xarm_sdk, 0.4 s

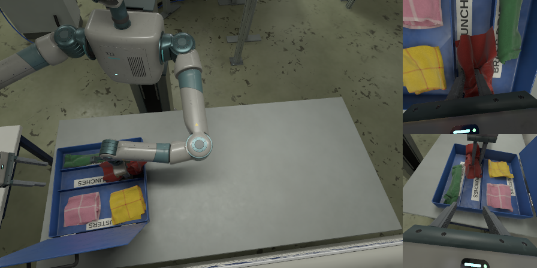R 587 -324 998, -15 62 -77, 97 23 0, 80. L 522 -2 906, 0 0 -100, -92 -38 0, 31. Base. Camera 874 335 2045, -45 1 -89, -6 100 4
right.set_servo_cartesian([586.5, -324.1, 998.4, -179.7, -40.1, 103.4])
right.set_gripper_position(533)
left.set_servo_cartesian([521.6, -2.4, 905.9, -179.9, -0.2, -67.6])
left.set_gripper_position(204)
base.move(0.0, 0.0, 0.0)

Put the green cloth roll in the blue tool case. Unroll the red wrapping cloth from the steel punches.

right.set_servo_cartesian([586.3, -324.0, 998.6, -179.7, -40.1, 103.4])
left.set_servo_cartesian([522.0, -2.9, 931.0, -179.9, -0.2, -68.4])
left.set_gripper_position(165)
base.move(0.1, -0.2, 0.0)
